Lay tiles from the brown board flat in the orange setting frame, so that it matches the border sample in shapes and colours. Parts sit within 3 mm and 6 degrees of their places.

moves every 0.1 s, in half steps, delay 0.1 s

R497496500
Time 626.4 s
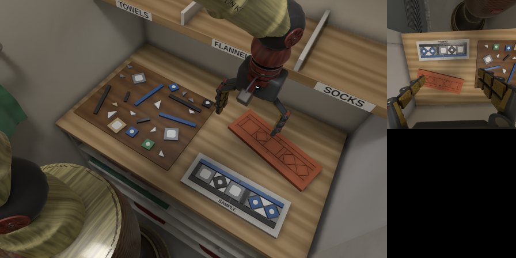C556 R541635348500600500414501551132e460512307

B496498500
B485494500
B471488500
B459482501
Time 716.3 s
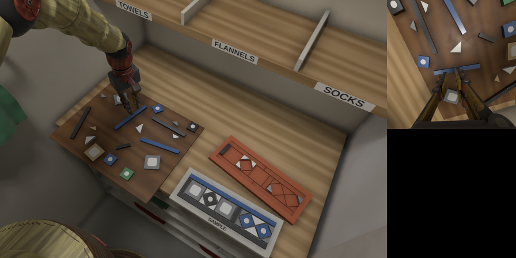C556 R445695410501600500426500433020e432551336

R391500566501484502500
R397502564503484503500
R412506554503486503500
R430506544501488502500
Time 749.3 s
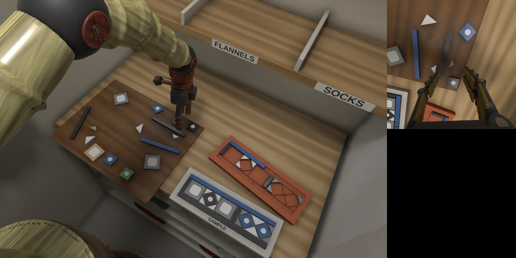C556 R493694397500600500518500598065e458552329

R391498550501472502500
R392496552501472502500
R392496552501472502500
R392496552501472502500
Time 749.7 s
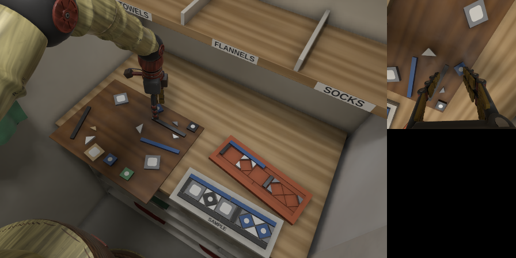C556 R469695408501600500497500600065e445553335

R392496552501472502500
R394498550501472502500
R399502547501472502500
R412504541501476502500
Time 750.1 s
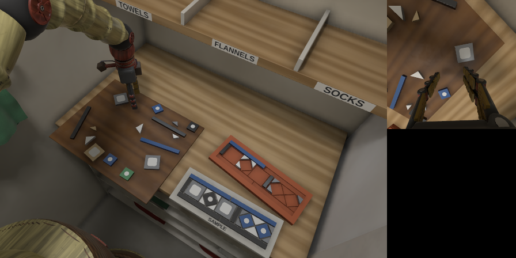C556 R446695420501600500477500597065e433556341

R430508531501482502500
R457508520501488502500
R479508509
R494504502
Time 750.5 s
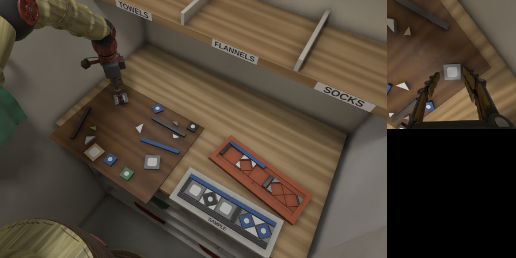C556 R435697425501600500467500594065e427560344

R500502497501500502500
hold
hold
hold
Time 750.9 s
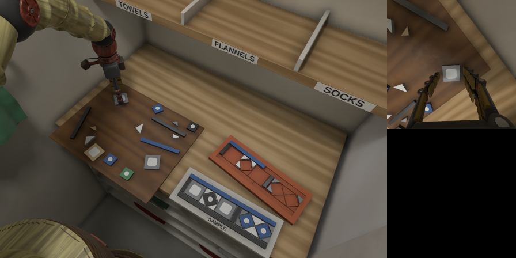C556 R435698425500600500467500594065e427560344

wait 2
R503498495
hold
R503496495
hold
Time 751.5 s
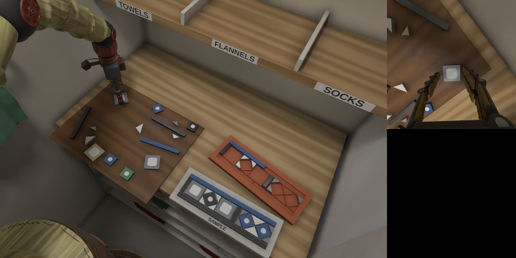C556 R436698425500600500467500594065e428560344

hold
R502504499
R502512499
R502514499
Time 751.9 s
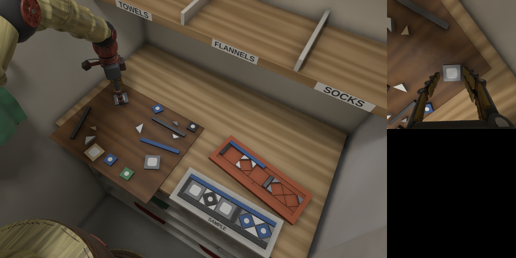C556 R436700425500600500467500594065e428561345

R500510500
hold
hold
R500496497500500500484
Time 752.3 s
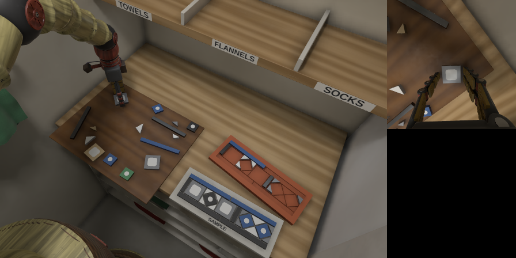C556 R436702425500600500467500594065e428563345

hold
hold
hold
hold
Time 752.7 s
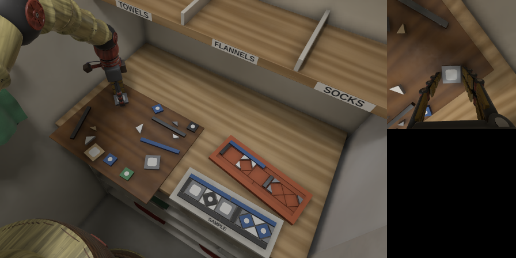C556 R436702425500600500467500594053e428563345

hold
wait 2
R502484496
R503474495
R518464488500498500500
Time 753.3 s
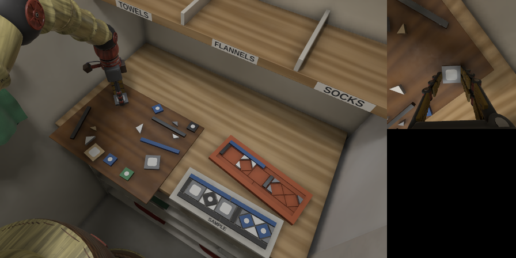C556 R436700425500600500467500594052e428561345

R539462476500496500500
R570470459500492500500
R595484443500488500500
R609494434500484500500
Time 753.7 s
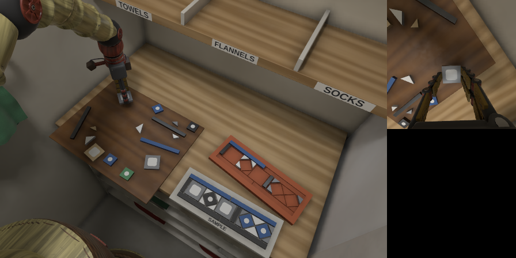C556 R447695419500600500463500593052e435555339

R612496434500484500500
R612496432500484500500
R613496433500484500500
R613494433499486498500
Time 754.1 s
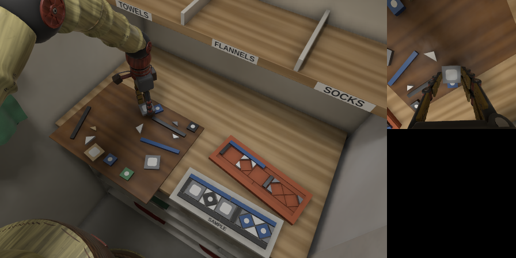C556 R471695405499600501452499588052e448551332

R613496433499486498500
R615496432499484498500
R615498432499484498500
R613496433500486497500
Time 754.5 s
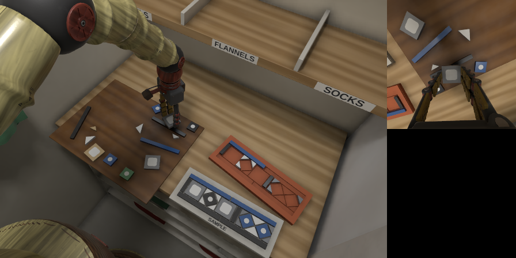C556 R495695391499600500442499582052e461550325

R613496433500486497500
R613496433499484498500
R613498433499484498500
R612500434499486498500
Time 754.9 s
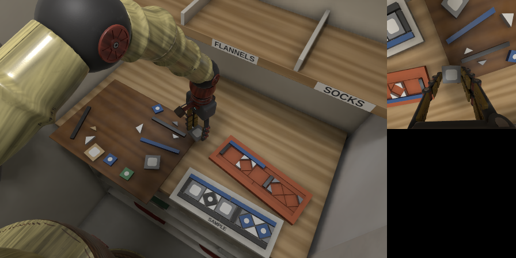C556 R519694377499600500434499575052e474551317

R607500438500486497500
R591502447500488497500
R571502457499490498500
R544504475499494498500
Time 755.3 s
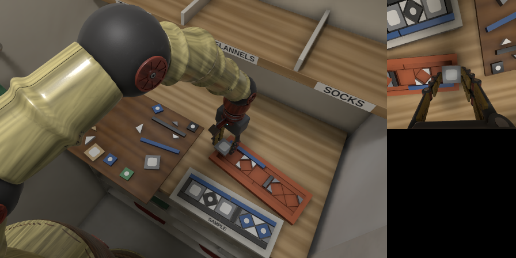C556 R541696365499600500427499568052e485555311

R523504487500496497500
R506502495
hold
hold
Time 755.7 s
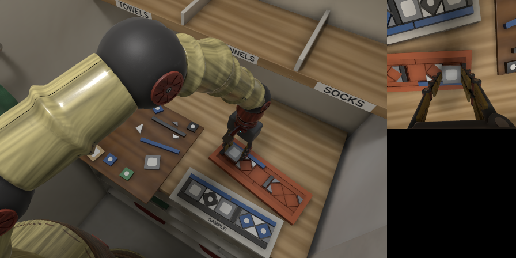C556 R546697362500600500425500566052e486556311

hold
hold
hold
R494496499
R493496501
